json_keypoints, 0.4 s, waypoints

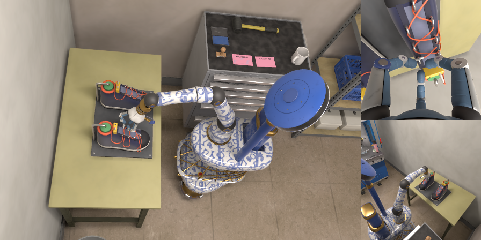R 630 108 187, 43 15 -89, 60 69 40, 19, tips 0 -18 133, 15 9 132, -15 9 132. Base. Camera 627 930 1962, -14 -44 -89, -99 -2 17
{"arm": {"points": [578.9, 90.8, 294.1, 618.2, 94.8, 179.0, 641.8, 122.0, 194.8], "thumb": [0.0, -17.8, 132.6], "index": [15.1, 8.8, 132.4], "middle": [-15.4, 8.9, 132.2]}, "base": [0.0, 0.0, 0.000]}

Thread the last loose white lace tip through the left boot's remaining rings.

{"arm": {"points": [575.4, 84.2, 291.6, 612.7, 103.0, 177.4, 647.7, 104.0, 195.9], "thumb": [0.0, -18.1, 133.0], "index": [15.7, 8.9, 133.0], "middle": [-14.8, 9.1, 131.6]}}
